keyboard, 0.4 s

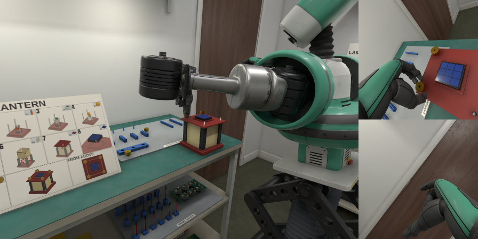R 400 86 1273, -40 76 51, -47 -65 60, 72, tips 16 -12 123, 15 106 123, 6 44 74, -10 40 66, -21 39 59. L 45 255 899, 1 100 0, 1 0 -100, 29, tips 15 -25 124, 24 -69 126, 6 -68 126, -10 -40 62, -22 -40 55. Base. Camera 416, 1 30 95, 100 -4 0

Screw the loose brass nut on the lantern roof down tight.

R> x1 L> f1 q44 ring 0 0 2 little 0 0 3
